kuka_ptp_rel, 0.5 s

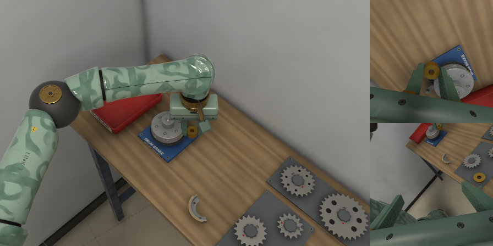R joints 82 38 -31 136 -113 100 4, 392 -57 1081, 16 77 -62, 87 -41 -29, 110. L joints 120 43 -109 69 136 -104 109, 627 344 913, 0 -1 -100, -80 60 -1, 28. Torso joints 202. Camera 279 -40 1673, 37 44 -82, 79 -61 3

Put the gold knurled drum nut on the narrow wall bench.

R: PTP_REL {A1 0.06, A2 -0.03, A3 -0.01, A4 -0.02, A5 0.00, A6 0.03, A7 0.03}
L: PTP_REL {A1 -10.31, A2 -4.69, A3 9.33, A4 -3.05, A5 -7.25, A6 0.56, A7 -53.31}
L: GRIP(0.0)
